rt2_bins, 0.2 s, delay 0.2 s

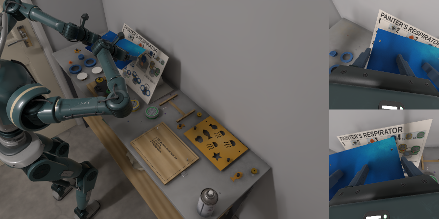R 557 -211 287, 77 6 -64, 0 -100 -10, 90. L 559 -32 298, 77 2 -64, 3 -100 0, 72. Base. Camera -143 -963 1049, 52 38 -77, 59 -81 0

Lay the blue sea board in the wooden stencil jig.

0 128 128 128 128 128 128 51 128 128 128 128 128 128 93 120 111 123
